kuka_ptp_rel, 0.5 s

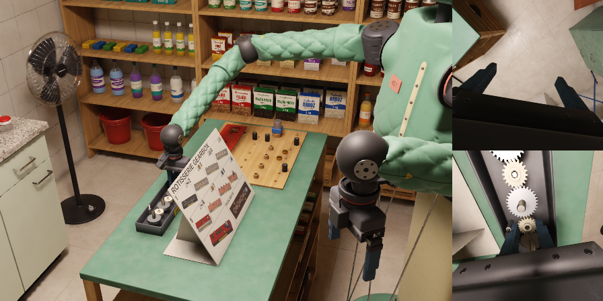R joints 74 53 -99 88 -100 68 -16, 807 -406 48, 0 0 -100, 80 -60 1, 30. L joints 116 76 -105 102 98 -98 26, 694 581 486, 0 0 -100, 0 100 0, 110. Torso joints 889. Base. Camera 1138 1199 1135, -27 -82 -50, -94 33 -3

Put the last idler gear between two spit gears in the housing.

R: PTP_REL {A1 -0.42, A2 -0.29, A3 -0.04, A4 -0.51, A5 -0.13, A6 -0.30, A7 -0.14}
R: GRIP(44.6)
